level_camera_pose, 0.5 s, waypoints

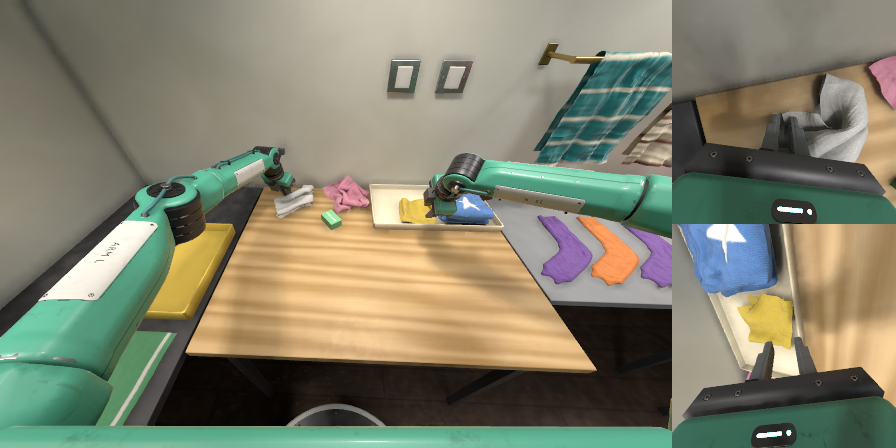R 294 451 547, 2 88 47, -3 47 -88, 30. L -201 539 757, 15 93 35, 92 0 -40, 13. Base. Head 0 43. Camera 1335, 0 69 73, 100 0 0
R574613387502588547497547412030 L450635439515593535592500460013 B500500500 E500500

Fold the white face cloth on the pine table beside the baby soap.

R573613387 L452636438515593534592500460002
